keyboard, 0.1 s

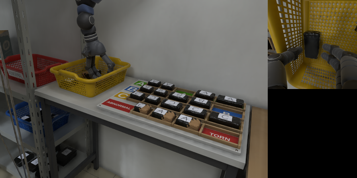R -133 349 971, 28 96 4, -84 22 49, 58, tips 0 -41 176, 15 39 178, -15 39 178. Base. Camera 398, 2 39 92, 100 -5 0

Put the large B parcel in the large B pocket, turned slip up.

> f2
